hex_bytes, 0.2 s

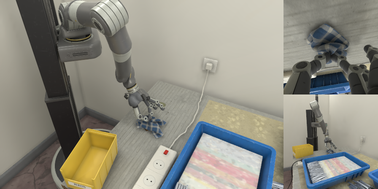R 33 804 862, 43 88 -20, 65 -14 75, 0, tips 0 -13 176, 30 94 176, 0 7 179, -30 94 176. Camera 861, 0 60 80, 100 0 0

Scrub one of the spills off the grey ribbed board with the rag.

8717DD88A800800800FFF800800800800800800800800800800800800
